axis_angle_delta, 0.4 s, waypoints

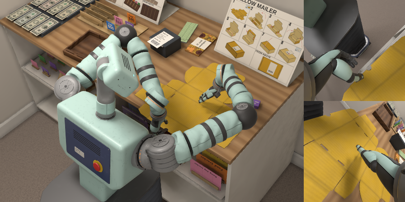R 560 -123 851, -1 -34 -94, 1 94 -34, 24, tips 47 87 63, 22 118 85, 4 129 85. L 324 -27 861, 63 -1 -78, 78 -3 63, 30, tips 13 -18 105, 17 -60 105, 4 -61 105. Base. Camera -497 -829 2230, 48 50 -72, 66 -75 -8

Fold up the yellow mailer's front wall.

right position: 0.3 -0.1 -0.3; rotation: 0.21 0.98 0.02 0.3; gripper: 2.4; thumb: 0.0 0.0 0.0; index: 0.0 0.2 -0.3; middle: 0.0 0.0 0.0
left position: 0.3 -0.1 -0.1; rotation: 0.26 0.97 0.01 0.2; gripper: 3.0; thumb: 0.0 0.1 0.0; index: 0.1 0.0 0.0; middle: 0.0 0.0 0.0
base: 2.4 -0.6 -0.9
